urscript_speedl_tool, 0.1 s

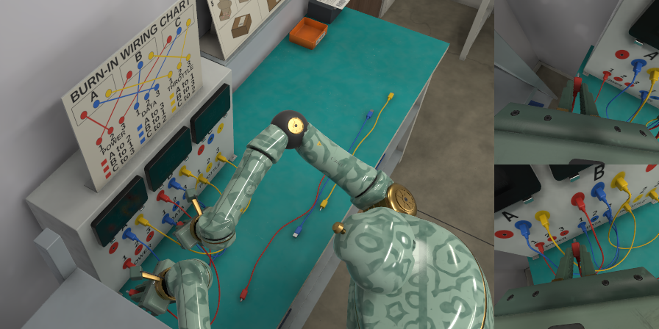R -160 1163 716, -46 74 49, 72 -1 69, 14. L -247 1144 525, -64 74 19, 29 0 96, 14. Base. Camera 1369, 0 78 62, 100 0 0

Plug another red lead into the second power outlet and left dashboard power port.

speedl(in_tool([-0.086, -0.127, 0.114, 0.31, 0.00, -0.24]), a=5) # right
rq_move(255) # right
speedl(in_tool([0.055, 0.036, 0.039, -0.36, -0.05, 0.48]), a=5) # left
rq_move(255) # left
set_base([0.000, 0.000, 0.00])
